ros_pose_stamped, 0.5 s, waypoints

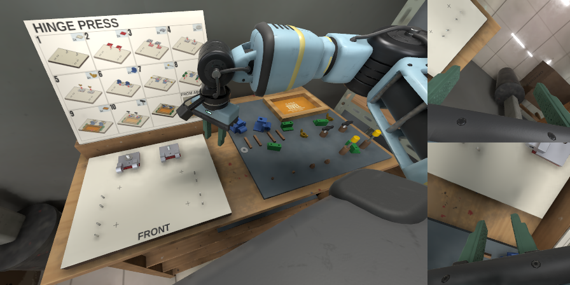R 491 -171 82, 0 1 -100, 88 47 1, 36. L 399 308 242, -1 0 -100, -42 91 0, 110. Base. Head -25 48. Camera 199 -33 420, 61 -28 -74, -42 -91 0
right_pose: {position: {x: 0.4908, y: -0.1711, z: 0.0825}, orientation: {x: -0.513, y: -0.859, z: -0.003, w: 0.000}}
right_gripper: {position: 0.0363}
left_pose: {position: {x: 0.3992, y: 0.3079, z: 0.2418}, orientation: {x: 0.213, y: -0.977, z: -0.001, w: 0.003}}
left_gripper: {position: 0.1100}
base: {forward: 0.0000, left: 0.0000, turn_left: 0.000}
head: {pan: -0.435, tilt: 0.837}

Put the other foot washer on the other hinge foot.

right_pose: {position: {x: 0.4619, y: -0.2632, z: 0.0696}, orientation: {x: -0.655, y: -0.755, z: 0.000, w: 0.002}}
left_pose: {position: {x: 0.3991, y: 0.3078, z: 0.2415}, orientation: {x: 0.213, y: -0.977, z: -0.001, w: 0.003}}
